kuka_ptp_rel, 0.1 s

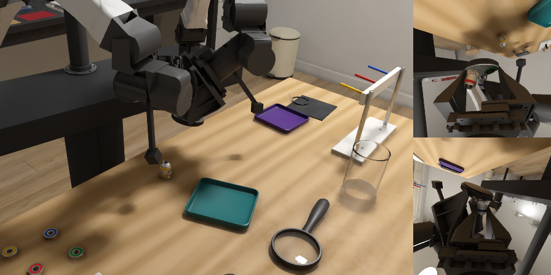R joints 26 38 82 63 19 -103, 381 20 127, -43 84 -33, -85 -50 -18, 20. L joints 22 30 92 55 36 -94, 391 41 103, -28 -76 -58, 90 -41 11, 69. Camera 982 -435 510, -63 57 -52, 64 77 6

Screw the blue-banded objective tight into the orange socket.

R: PTP_REL {A1 0.01, A2 -5.60, A3 10.64, A4 -19.38, A5 0.71, A6 15.38}
R: GRIP(17.6)
L: PTP_REL {A1 0.14, A2 -4.07, A3 7.23, A4 -11.19, A5 0.59, A6 9.41}
L: GRIP(59.0)
